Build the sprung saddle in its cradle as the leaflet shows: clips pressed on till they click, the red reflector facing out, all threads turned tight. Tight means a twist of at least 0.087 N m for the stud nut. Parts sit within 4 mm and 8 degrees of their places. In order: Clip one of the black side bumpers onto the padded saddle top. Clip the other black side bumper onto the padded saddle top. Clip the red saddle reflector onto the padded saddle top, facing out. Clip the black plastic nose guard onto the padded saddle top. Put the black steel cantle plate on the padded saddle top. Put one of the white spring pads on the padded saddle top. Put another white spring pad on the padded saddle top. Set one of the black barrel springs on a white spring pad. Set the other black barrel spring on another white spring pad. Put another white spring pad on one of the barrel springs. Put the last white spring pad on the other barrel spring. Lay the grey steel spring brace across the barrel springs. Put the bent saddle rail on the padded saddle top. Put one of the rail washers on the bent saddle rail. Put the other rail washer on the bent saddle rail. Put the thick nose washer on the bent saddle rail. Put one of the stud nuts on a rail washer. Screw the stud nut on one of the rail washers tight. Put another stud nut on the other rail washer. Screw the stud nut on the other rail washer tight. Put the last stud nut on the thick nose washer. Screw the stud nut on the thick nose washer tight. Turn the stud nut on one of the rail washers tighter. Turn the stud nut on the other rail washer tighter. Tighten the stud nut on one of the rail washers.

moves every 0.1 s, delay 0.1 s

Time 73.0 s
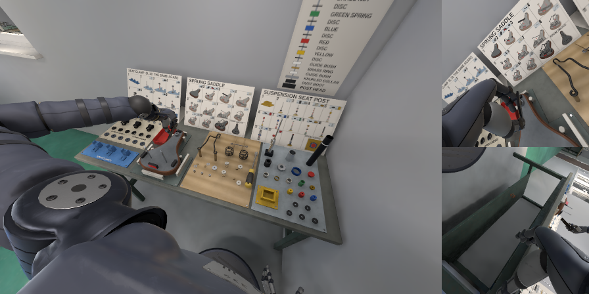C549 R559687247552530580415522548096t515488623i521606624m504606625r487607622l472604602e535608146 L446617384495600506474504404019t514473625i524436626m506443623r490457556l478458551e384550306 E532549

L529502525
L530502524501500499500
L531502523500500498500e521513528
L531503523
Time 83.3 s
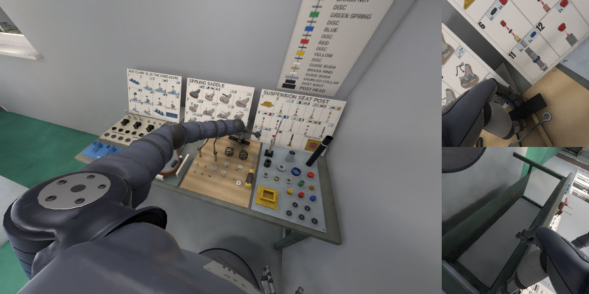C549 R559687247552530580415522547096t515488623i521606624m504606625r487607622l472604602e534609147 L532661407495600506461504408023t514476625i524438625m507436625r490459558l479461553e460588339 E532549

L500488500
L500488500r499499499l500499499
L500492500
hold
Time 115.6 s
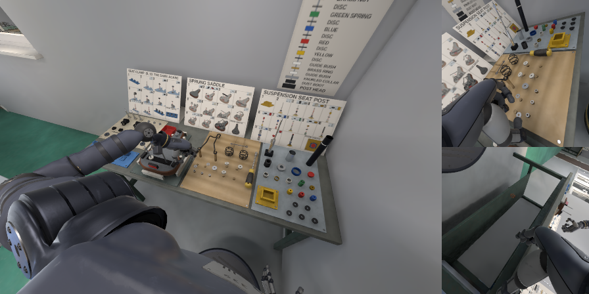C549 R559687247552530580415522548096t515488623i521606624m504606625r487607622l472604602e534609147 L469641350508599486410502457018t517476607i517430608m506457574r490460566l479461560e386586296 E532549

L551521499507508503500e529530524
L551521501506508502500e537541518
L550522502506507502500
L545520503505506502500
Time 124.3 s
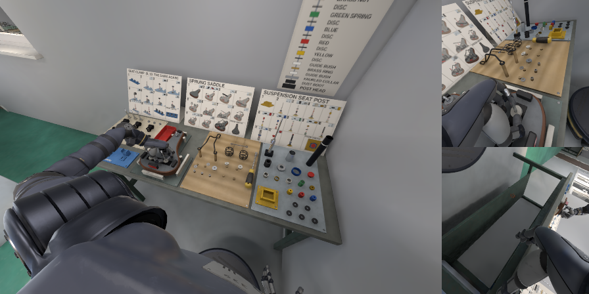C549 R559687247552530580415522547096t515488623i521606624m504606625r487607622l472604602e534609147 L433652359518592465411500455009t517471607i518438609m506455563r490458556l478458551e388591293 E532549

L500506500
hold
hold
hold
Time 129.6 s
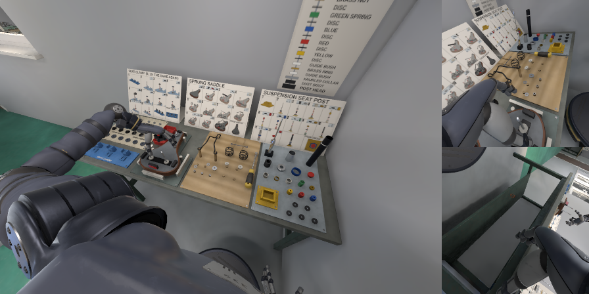C549 R559687247552530580415522548096t515488623i521606624m504606625r487607622l472604602e534609147 L438627360518593467412500453079t515499624i524406626m506403625r490460566l479461559e384583292 E532549

L542504502507491503500t500496500i500505500m500505500
L547506501509489504500i500505500m500505500
L550507502510488505500t500495500i500499500m500501500
L551508502511487505500t500490500i500502500m500504500r500500498l500500499e501486516
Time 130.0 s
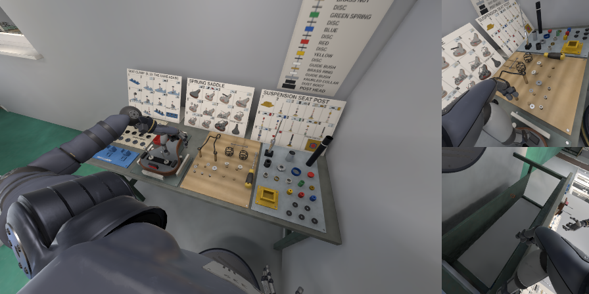C549 R559687247552530580415522548096t515488623i521606624m504606625r487607622l472604602e534609147 L456630361516596479419500441066t515493624i524413625m506411625r490460566l479461559e384583294 E532549

L548508503511487505500t500497500m500501500r500501500l500500501e504484523
L545508504511488504500t500502500i500501500m500502500r500501500e510495525
L542509506510488503500r500500501l500500501e519521520
L540509508510488504500t500504500
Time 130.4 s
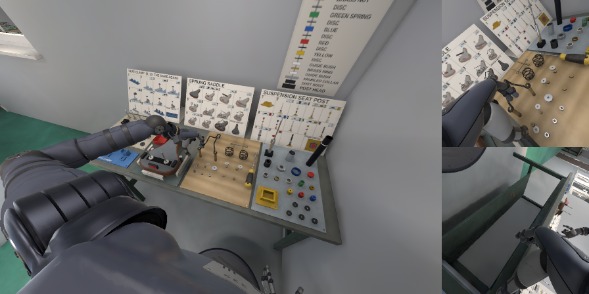C549 R559687247552530580415522548096t515488623i521606624m504606625r487607622l472604602e534609147 L475634363510599496430504428061t515490624i524414626m506413625r490460566l479461560e389582304 E532549

L542510511511487504500
L546510515511487505500
L547512518511487505500
L547513520511488505500
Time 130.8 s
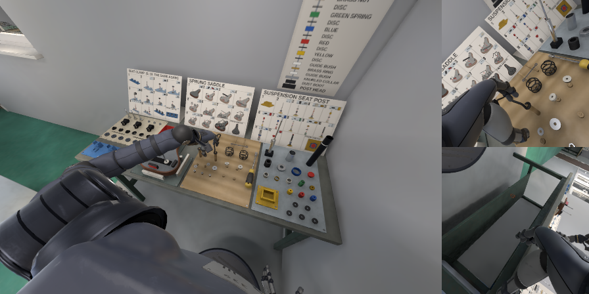C549 R559687247552530580415522548096t515488623i521606624m504606625r487607622l472604602e535609147 L494638369503599512444512418064t515492624i524413626m506414625r490460566l478461560e410606309 E532549

L542513520509489504500
L535512519507491504500
L526512515505494503500
L518512511504496502500
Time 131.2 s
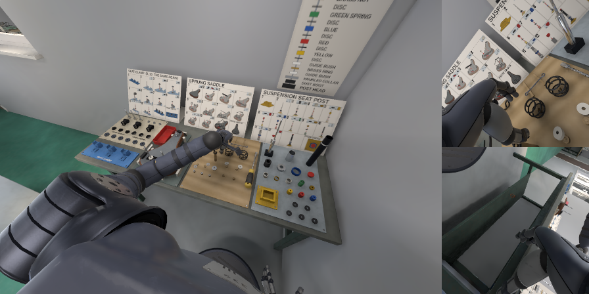C549 R559687247552530580415522548096t515488623i521606624m504606625r487607622l472604602e534609147 L509642377496597523455519412064t515493624i524413626m506414625r490460566l478461560e428616311 E532549

L510509507
L504505502501499500500
L500502500
hold
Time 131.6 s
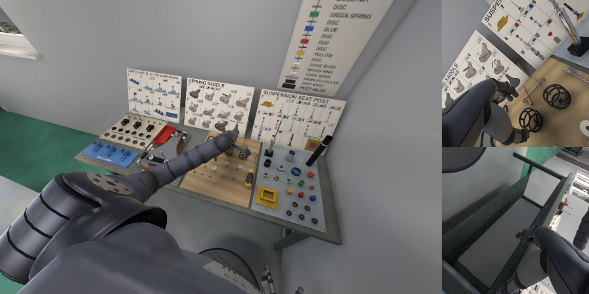C549 R559687247552530580415522548096t515488623i521606624m504606625r487607622l472604602e534609147 L514646380493596526458521411064t515493624i524413626m506414625r490460566l478461560e435618311 E532549

hold
hold
L499506500
L500514500500501501500
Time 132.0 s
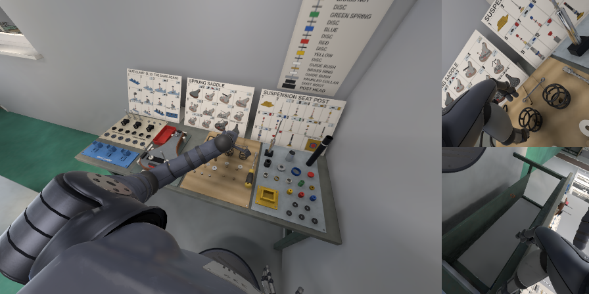C549 R559687247552530580415522548096t515488623i521606624m504606625r487607622l472604602e534609147 L514647380493596526459521411064t515493624i524413626m506414625r490460566l478461560e435619311 E532549

L500519499
L500520500
L500517500
L500512500
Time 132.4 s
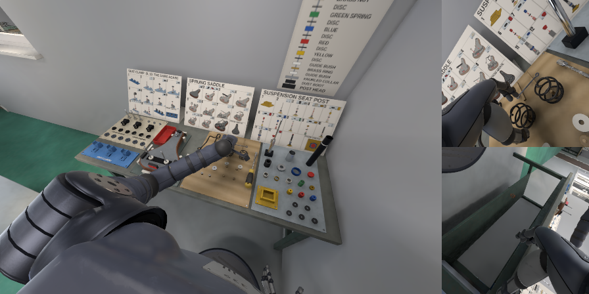C549 R559687247552530580415522548096t515488623i521606624m504606625r487607622l472604602e534609147 L514655380493596526458521412064t515493624i524413626m506414625r490460566l478461560e435620309 E532549

L500506499
hold
hold
Lt500495500i500504500m500504500
Lm500505500
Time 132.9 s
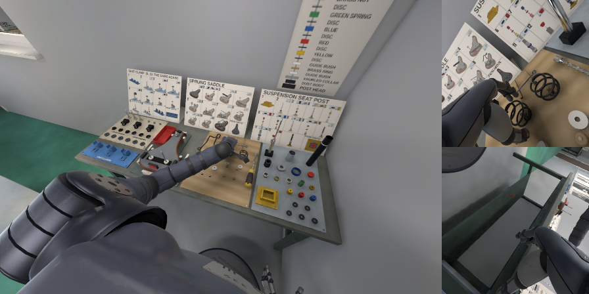C549 R559687247552530580415522548096t515488623i521606624m504606625r487607622l472604602e534609147 L514657380493596526458521412063t515492624i524414626m506414625r490460566l478461560e435621308 E532549

Lt500495500i500504500m500505500
Lt500495500i500505500m501505500
Lt500496500i500505500m501505500
Lt500496500i500505500m500505500
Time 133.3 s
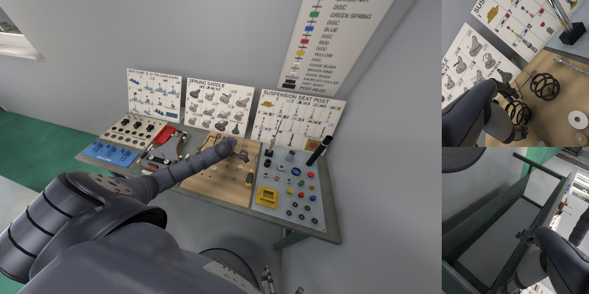C549 R559687247552530580415522548096t515488623i521606624m504606625r487607622l472604602e534609147 L514656380493596526458521412050t515486624i524420626m507421626r490460566l478461560e436621308 E532549

Lt500496500i500505500m500505500
Lt500496500i500505500m500505500
Lt500496500i500505500m500505500
Lt500496500i500506500m500505500
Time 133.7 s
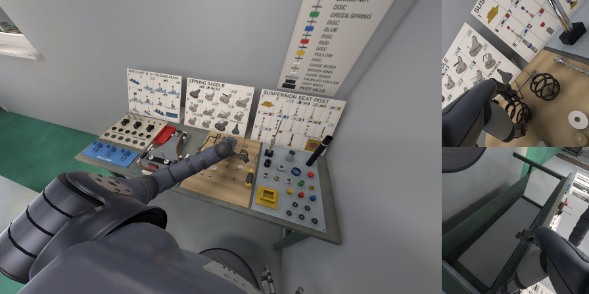C549 R559687247552530580415522548096t515488623i521606624m504606625r487607622l472604602e534609147 L514656380493596526458521412040t515482624i524426626m506427626r490460566l478461560e436621308 E532549

Lt500501500i500506500m500501500
Li500506500
Lt500497499i500502499m500502499
Lt501490499i499503499m500505499r500500498l500500498
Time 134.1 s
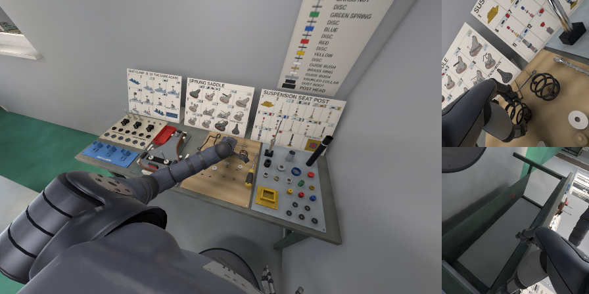C549 R559687247552530580415522548096t515488623i521606624m504606625r487607622l472604602e534609147 L514656380493596526458521412038t515483624i524432626m506428625r490460566l478461560e435621308 E532549

Lt501484497i499505498m500508497r500500497l501500497
Lt501484497i499508498m500508497
Lt501485497i499508498m499509497r500500497l501499497
Lr500500497
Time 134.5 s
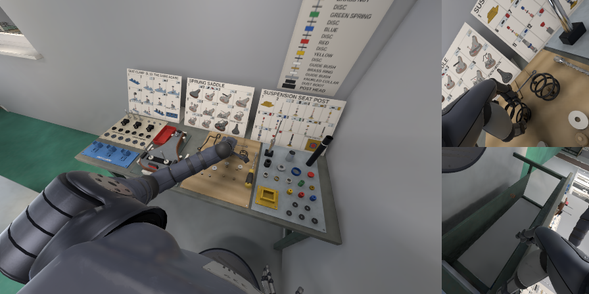C549 R559687247552530580415522548096t515488623i521606624m504606625r487607622l472604602e534609147 L514657380493596526458521412033t515479624i524432625m506430625r490460563l479461557e436621308 E532549

Ll501500498
Lr500500497l500500498
hold
L500499500r500499497l500500498
L500495500
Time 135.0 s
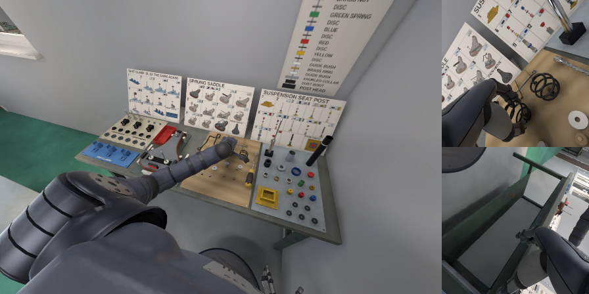C549 R559687247552530580415522548096t515488623i521606624m504606625r487607622l472604602e534609147 L514656380493596526458521412033t515479624i523432625m506430625r490460559l479460554e435621308 E532549

L500490500t500486497r500499498l500499498
L500484500
L499477500
L493470499m500509497r499499499l500499499e491491509
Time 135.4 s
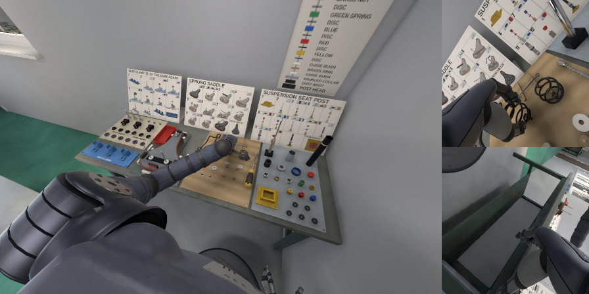C549 R559687247552530580415522548096t515488623i521606624m504606625r487607622l472604602e534609147 L514650380493596526458521412033t514479624i523432625m506430625r490459557l478459552e435619309 E532549

L484465498
L472465496500499500500
L462469494r500498499
L455474493500499500500
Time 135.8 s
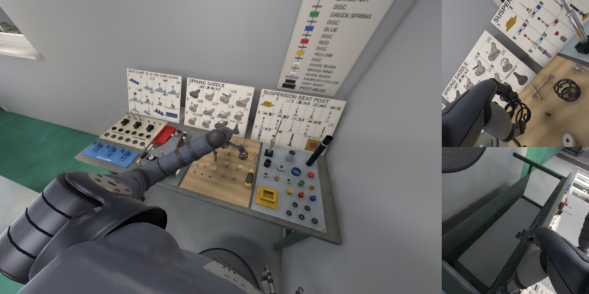C549 R559687247552530580415522547096t515488623i521606624m504606625r487607622l472604602e534609147 L503636378493596526458521412033t514479624i523432625m506430625r490458556l478458551e424614311 E532549

L452478493500498500500
L450482493
L450484493500499501500
L449486492500498501500
